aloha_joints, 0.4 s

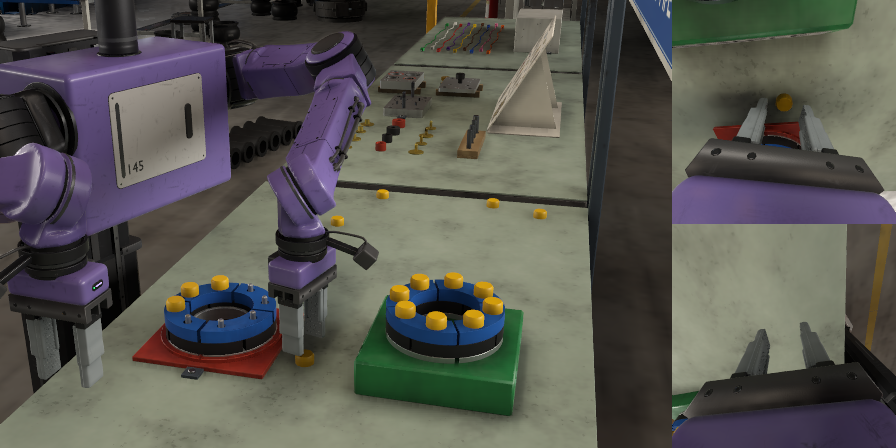R joints 120 94 67 120 51 119 61, 393 -416 114, 0 0 -100, -96 -26 0, 44. L joints 104 -7 65 70 89 85 49, 484 -106 41, 0 0 -100, 7 -100 0, 46. Torso joints 723. Base. Camera 1086 -916 595, -52 77 -36, 83 56 0
[1.819, -0.122, 1.140, 1.220, 1.555, 1.481, 0.859, 0.49, 2.088, 1.640, 1.173, 2.096, 0.890, 2.085, 1.061, 0.47, 0.723, 0.000, 0.000, 0.000]

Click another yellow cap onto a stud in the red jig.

[1.809, -0.125, 1.135, 1.217, 1.550, 1.471, 0.866, 0.49, 2.088, 1.639, 1.172, 2.095, 0.890, 2.084, 1.061, 0.47, 0.723, 0.000, 0.000, 0.000]
